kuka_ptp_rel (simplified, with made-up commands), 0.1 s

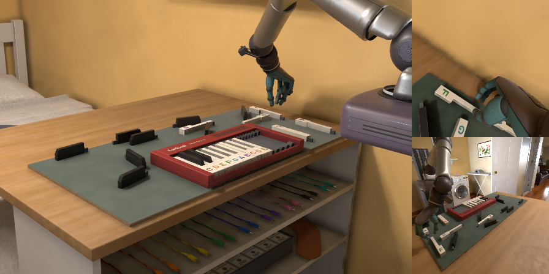R joints -3 65 -32 72 -12 42 92, 612 -263 67, 0 0 -100, -6 -100 0, 21, tips 15 29 125, 24 65 125, 6 65 125, -10 40 66, -21 39 60. Torso joints 728. Base. Camera -355 1107 496, 65 -69 -32, -72 -69 3

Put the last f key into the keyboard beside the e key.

GRIP(21.2)
